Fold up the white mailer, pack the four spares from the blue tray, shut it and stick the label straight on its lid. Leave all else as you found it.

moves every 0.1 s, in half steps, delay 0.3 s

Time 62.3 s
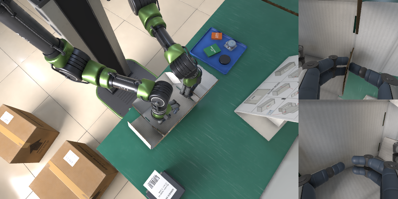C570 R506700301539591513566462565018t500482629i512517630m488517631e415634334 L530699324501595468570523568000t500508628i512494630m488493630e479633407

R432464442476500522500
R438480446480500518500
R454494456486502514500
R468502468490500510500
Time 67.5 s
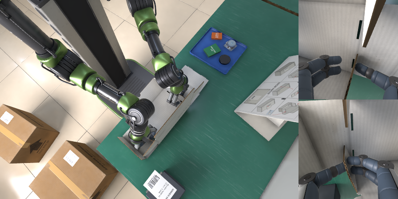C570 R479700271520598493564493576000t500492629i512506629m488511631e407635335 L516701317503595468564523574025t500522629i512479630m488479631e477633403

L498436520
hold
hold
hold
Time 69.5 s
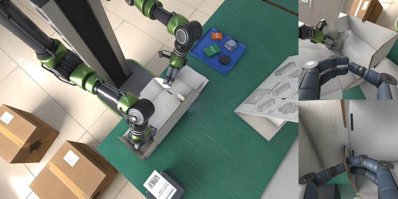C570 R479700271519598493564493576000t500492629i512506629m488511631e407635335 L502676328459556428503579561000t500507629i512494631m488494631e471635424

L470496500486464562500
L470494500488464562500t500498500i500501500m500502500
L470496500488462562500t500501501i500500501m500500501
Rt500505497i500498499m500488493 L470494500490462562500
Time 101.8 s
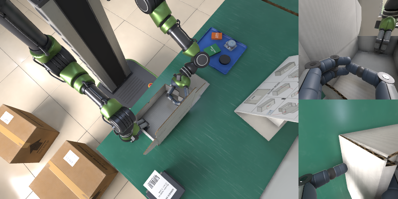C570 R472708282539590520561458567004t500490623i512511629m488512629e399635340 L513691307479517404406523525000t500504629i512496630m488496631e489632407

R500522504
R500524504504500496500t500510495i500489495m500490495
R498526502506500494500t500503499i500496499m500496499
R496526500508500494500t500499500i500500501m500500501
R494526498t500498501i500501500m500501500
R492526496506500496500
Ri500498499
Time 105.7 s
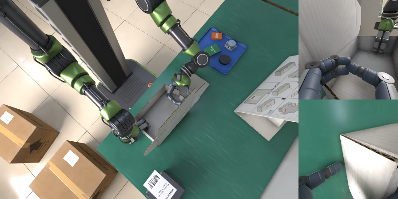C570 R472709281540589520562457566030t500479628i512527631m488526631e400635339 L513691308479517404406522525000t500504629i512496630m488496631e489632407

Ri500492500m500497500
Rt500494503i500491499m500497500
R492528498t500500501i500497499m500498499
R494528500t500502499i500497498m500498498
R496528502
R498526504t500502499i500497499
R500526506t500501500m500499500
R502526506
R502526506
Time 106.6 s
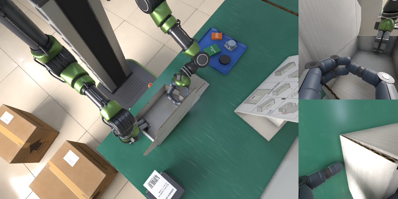C570 R472709281540589520562457566027t500480628i512526630m488523629e400635339 L513691307478517404406522525000t500504629i512496630m488496631e489632407

R502526506
R502526506
hold
hold
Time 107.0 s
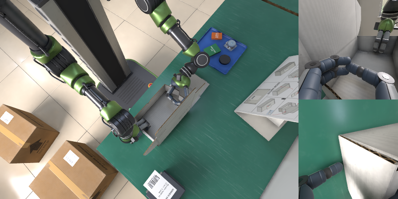C570 R472709282541589522561456566026t500481628i512526630m488523630e400635339 L513691307478517404406523525000t500504629i512496630m488496631e489632406

hold
R498524504
hold
hold
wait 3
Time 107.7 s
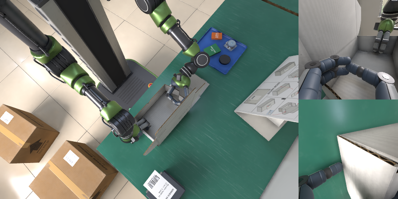C570 R473709282542588522560455566025t500481628i512525630m488523630e400635339 L513691307479517404406523525000t500504629i512496630m488496631e489632407

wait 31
R498526504
R498528504
R498530502
R496532502
R496534502
R496536502
hold
hold
hold
R498536504502498498500
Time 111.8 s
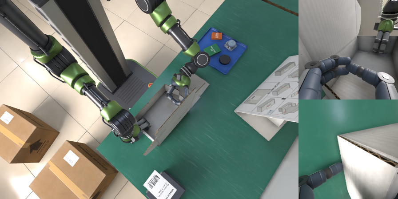C570 R473709282541588522561456566025t500482627i512526630m488523630e400635339 L513691308478517404406522525000t500504629i512496630m488496631e489632406

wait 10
R496526504
R496518502
R496510502504498494500
R496502502506500490500
R494496500510500488500 L496512500498500504500
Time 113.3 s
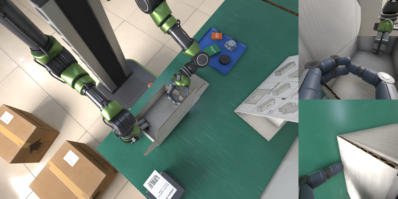C570 R473710282541589522561456566025t500482627i512526630m488523630e400635339 L513691307478517404406522525000t500504629i512496630m488496631e489632406

R494492498512500486500
R494492498512498486500 L494512502
R496496498512498486500
R498502500t500502500i500497500m500497500
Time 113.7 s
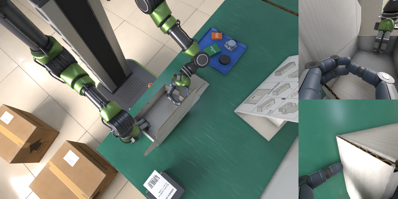C570 R473709282543587524560453565025t500481628i512525630m488523630e399635339 L513691307479518404406523525000t500504629i512496630m488496631e488632407

R498510498t500503499m500497499
R498514500502500498500t500503499i500496500m500496499
R498518498i500497499
R498522500t500500501i500498499m500498499
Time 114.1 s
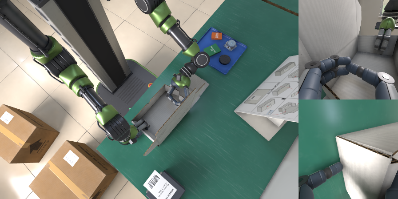C570 R473708282548583530556445562025t500481628i512524630m488523630e399635339 L513691307479518404406523524000t500504629i512496630m488496631e488632407

R498526500
R498528500i500498500
R498528502
R498528502
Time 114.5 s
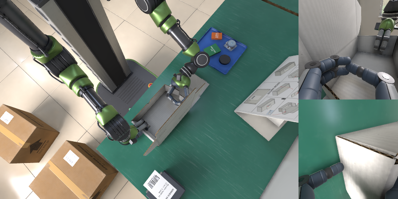C570 R473708282548583529556445562022t500483627i512523630m488522630e400635339 L513691307479517404406523525000t500504629i512496630m488496631e488632407

hold
R498528502
hold
hold
R496520500500500500500
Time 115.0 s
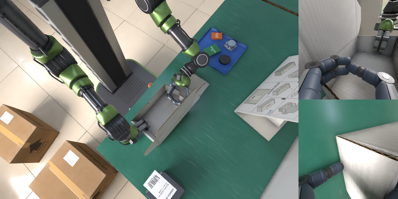C570 R473709282548583529556446562024t500483628i512526630m488522630e400635339 L513691307479517404406523525000t500504629i512496630m488496631e489632406

R496510500498500502500
R494500498494498506500
R494492498492498508500t500500499
R498490498490498510500
R500490502488500510500
Rt500502500i500497500m500497500
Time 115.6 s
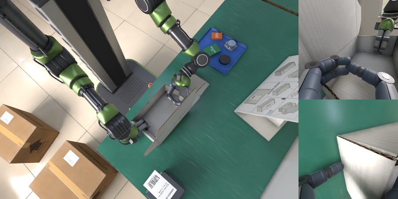C570 R472708282545585527558449564023t500483628i512524630m488522630e399635339 L513691307479518404406523525000t500504629i512496630m488496631e488632407

Rt500502500
R500504500t500503499i500497499m500496499
R500510500t500504499i500497499m500495498
R500516500i500496499m500495498
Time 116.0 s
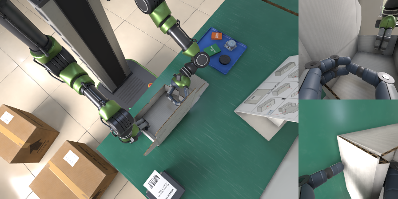C570 R472707282541589522560456566020t500484628i512521630m488521630e399635340 L513691307479518404406523525000t500504629i512496630m488496631e488632407

R500518500502500498500t500504499m500495499
R500520500504500496500t500504499i500496499m500495499
R500520502506500496500
R498522500506500496500i500496499
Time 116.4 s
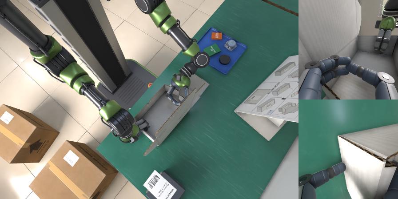C570 R472708282541589522560456567013t500488626i512517629m488518629e399635340 L513691307479518404406523525000t500504629i512496630m488496631e488632407

R496524498508498494500i500497500
R494526496t500501500i500499500m500499500
R494526494508498492500t500499500i500501500m500501500
Ri500499500
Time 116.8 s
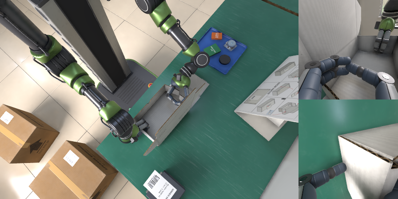C570 R472708282542588522560455566011t500488626i512517629m488516629e399635339 L513691307479517404406523525000t500504629i512496630m488496631e489632407

R494526496t500500501m500499500
R492526496508498494500t500496504i500501501m500501501
Rt500499502i500498500m500498500
Rm500498500
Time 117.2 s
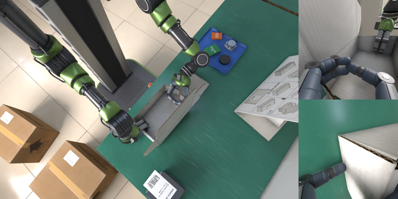C570 R472709282543588523560454566015t500488625i512521629m488518629e400635339 L513691308479517404406522525000t500504629i512496630m488496631e489632407

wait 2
R494526498
hold
R494526500
hold
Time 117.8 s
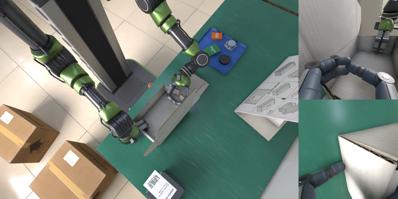C570 R472709281543588523560454565018t500486628i512524630m488519630e400635339 L513691307479517404406523525000t500504629i512496630m488496631e489632407

hold
R492516496502498498500i500498500m500499500
R490508492498498502500i500501500m500501500
R492502492498498502500i500499500m500499500
R494496496498498502500t500500501
R498494500t500501500i500497500m500496499
R500494502498498500500
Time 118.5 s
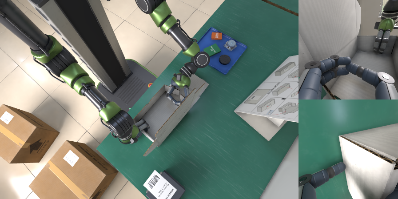C570 R472709281541589522560456566019t500486628i512525630m488520630e400635339 L513691307479517404406523525000t500504629i512496630m488496631e488632407

R504494504t500502499i500497499
R504496506t500503499i500497499m500496498
R504496506t500503499i500497499m500496498
Rt500503499i500497500m500496499
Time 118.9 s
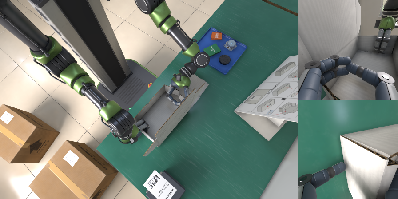C570 R471708281539590521561458568016t500487628i512523630m488519631e399635340 L513691307479518404406523525000t500504629i512496630m488496631e488632407

R502500502t500504499i500497500m500496499
Rt500505498
Rt500506497i500497499m500496498
Rt500506497i500497499m500496498
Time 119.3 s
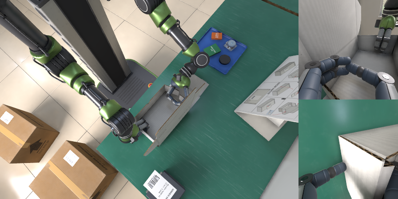C570 R472707281539590520560458568012t500488627i512520629m488516630e399635340 L513691307479518404406523525000t500504629i512496630m488496631e488632407

Rt500507497i500497499m500495499
hold
Rt500508496i500498500m500495498 L494494502494502500500t500496497i500504498m500505498
Rt500509495i500498499m500494497 L488462498490502492500t500493495i500506496m500507496
Rt500510495i500498500m500493497 L480440492486510480500
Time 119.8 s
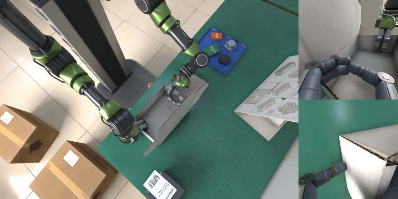C570 R472707281539590520560458568008t500490628i512516628m488514630e399635340 L513691307479518404406523525000t500504629i512496630m488496631e488632407

Ri500497499m500492496 L476434484484522464500t500495496i500505497m500505497
Rt500509495i500496499m500491496 L470450476486532452500t500495497i500504498
Rt500510494i500495498m500490496 L470470468488538444500i500505497
Ri500494498 L470482462488542442500
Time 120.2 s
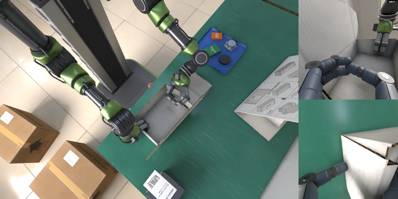C570 R473708281539590521560458568006t500492627i512516629m488514630e399635340 L511685306478515404408530526000t500503628i512497630m488497630e485633409

L470488462488544442500
Rt500511493i500494498m500489495 L470490462488544442500i500504498
Rt500512492i500493497m500488494 L468490462488544444500t500496497m500504498
L468488462488544444500t500497498i500503498m500503498
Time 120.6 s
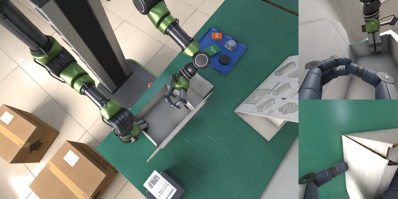C570 R472707281539590520560458568005t500492628i512515629m488514630e399635340 L506680301463518409429558541000t500503628i512497630m488497630e485632407

Rt500513491m500487494 L468488462488546444500t500499499i500501499m500501499
L470488462488546446500t500500499i500500499m500500499
Rt500514490i500492496m500487493 L468488462488546446500t500501500i500499500m500499500
L468488460488548446500
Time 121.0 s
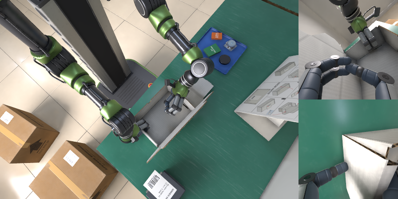C570 R472707281539590520560458568005t500492628i512515629m488514630e399635340 L501678294448527419463579550000t500503628i512497630m488497630e487631400

L468486460488548446500
Rt500515489i500491496m500486492 L468486460490548448500i500501500
L466486462490548448500t500499500m500501500
Rt500516488i500490496m500485492 L464490460490548448500
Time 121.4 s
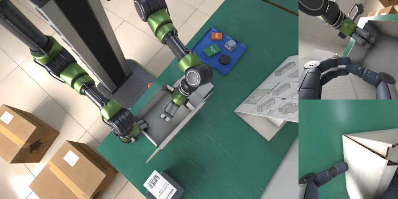C570 R472707281539590520560458568005t500492628i512515629m488514630e399635340 L496677288438540432503587548000t500505628i512496630m488496630e488628393

L460494456490548446500
Rt500517487i500489495m500484491 L454506450498542446500
L446518446508530442500
L442530440516518442500
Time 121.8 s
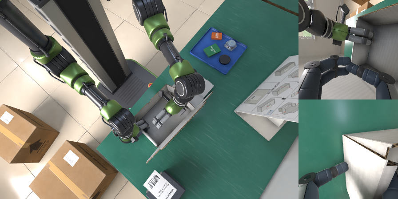C570 R472708281539590520560458568004t500492628i512515629m488514630e399635340 L490676281435556448541583537000t500504628i512496630m488496630e487625385

Rt500518486i500488494m500483490 L440538440518508446500
L448540450514502458500
L462538466508500474500t500499500
L480530484
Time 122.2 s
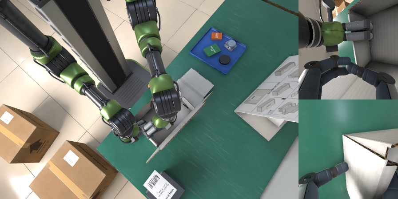C570 R472708281539590520560458568004t500493628i512514629m488514630e399635340 L482680272449577462571563531000t500504628i512496630m488496631e482620375

L492518496
hold
hold
hold
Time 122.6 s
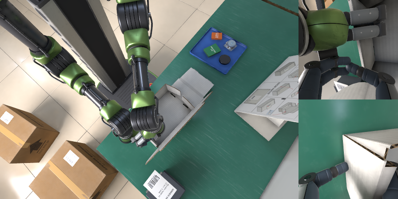C570 R472708281539590520560458568004t500493627i512514629m488514630e399635340 L476686266461585466580550534000t500504629i512496630m488496631e476613364

hold
hold
hold
L502496504
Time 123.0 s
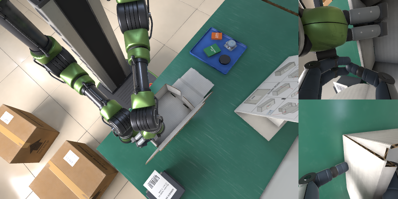C570 R472708281539590520560458568004t500493627i512514629m488514630e399635340 L476687266461585466580550534000t500504629i512496630m488496631e476613364

hold
hold
hold
hold
hold
